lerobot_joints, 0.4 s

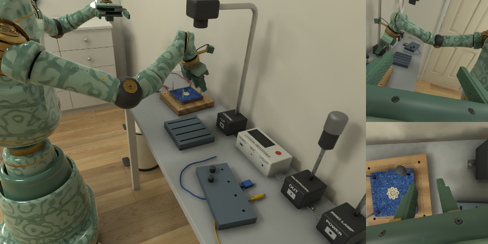R joints 72 16 -46 71 74 -104 -126, 688 -138 119, 43 11 -90, 24 -97 -1, 34. L joints 34 61 -7 115 -59 75 -74, 429 207 328, 7 -100 -7, -100 -7 7, 110. Torso joints 271. Base. Camera 258 -960 558, 33 76 -55, 92 -38 4
{"right_j1.pos": 72.5, "right_j2.pos": 16.4, "right_j3.pos": -46.3, "right_j4.pos": 71.1, "right_j5.pos": 73.7, "right_j6.pos": -103.6, "right_j7.pos": -125.6, "right_grip.pos": 31, "left_j1.pos": 33.6, "left_j2.pos": 60.9, "left_j3.pos": -6.6, "left_j4.pos": 115.1, "left_j5.pos": -59.3, "left_j6.pos": 75.2, "left_j7.pos": -74.1, "left_grip.pos": 100, "t1.pos": 271.2, "forward.pos": 0.0, "left.pos": 0.0, "turn_left.pos": 0.0}

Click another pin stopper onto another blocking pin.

{"right_j1.pos": 65.0, "right_j2.pos": 30.4, "right_j3.pos": -42.2, "right_j4.pos": 82.7, "right_j5.pos": 79.8, "right_j6.pos": -103.5, "right_j7.pos": -129.7, "right_grip.pos": 31, "left_j1.pos": 33.6, "left_j2.pos": 60.9, "left_j3.pos": -6.7, "left_j4.pos": 115.2, "left_j5.pos": -59.3, "left_j6.pos": 75.2, "left_j7.pos": -74.0, "left_grip.pos": 100, "t1.pos": 271.2, "forward.pos": 0.0, "left.pos": 0.1, "turn_left.pos": 0.0}
